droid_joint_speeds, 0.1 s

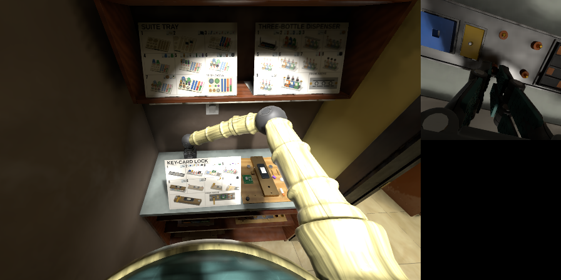R joints 93 8 55 79 -79 -56 -113, 783 98 53, 1 0 -100, 0 -100 0, 11. Torso joints 837. Base. Camera 135 -4 844, 76 -3 -65, -5 -100 0

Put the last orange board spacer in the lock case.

[-0.02, -0.01, -0.02, -0.01, -0.01, 0.02, 0.01, 0.95, 0.000, 0.000, 0.000, 0.00]
